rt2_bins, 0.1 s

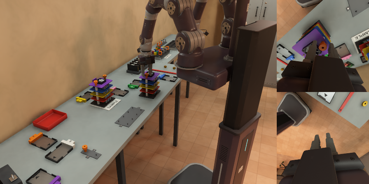R 391 -294 1067, 0 0 -100, 87 -50 0, 21. L 431 114 1018, 0 0 -100, 42 91 0, 37. Base. Camera -554 1022 1604, 67 -57 -47, -66 -75 -4

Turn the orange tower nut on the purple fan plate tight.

0 128 128 128 128 128 128 199 128 128 128 128 128 128 198 128 128 128
